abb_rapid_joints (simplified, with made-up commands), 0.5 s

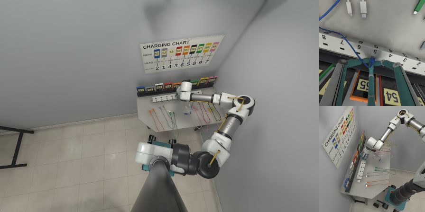R joints 92 34 -120 112 61 -54 -7, 589 -65 55, 28 12 -95, -13 99 9, 3, tips 0 -12 198, -1 9 197, -3 -1 196. Torso joints 449. Base. Camera 35 3 1098, 35 8 -93, 20 -98 0
MoveAbsJ [92.3,34.4,-120.3,112.4,60.9,-54.4,-6.5], v10, fine, tool0;
g_MoveTo 3.4;
Set_thumb [0.0,-11.7,198.4];
Set_index [-1.4,9.3,196.8];
Set_middle [-3.0,-0.9,195.7];
Set_torso [449.0];
Set_base [0.0,0.0,0.0];

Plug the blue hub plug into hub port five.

MoveAbsJ [92.4,34.6,-120.4,112.1,62.2,-52.2,-12.9], v20, fine, tool0;
g_MoveTo 0.2;
Set_thumb [0.0,1.0,194.8];
Set_index [-5.9,-3.3,192.8];
Set_middle [2.4,-1.5,193.9];
Set_base [0.0,0.1,0.0];
